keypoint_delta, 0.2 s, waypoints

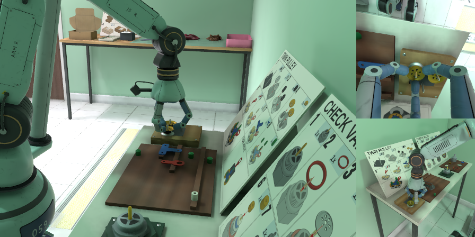R -21 362 907, 1 100 0, 49 -1 87, 31, tips 0 -24 132, 21 11 133, -20 11 133. Base. Camera 397, 1 34 94, 100 -3 0

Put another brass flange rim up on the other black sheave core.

R501502501497500495502500503t500499500i501501500m499500500 B500500500
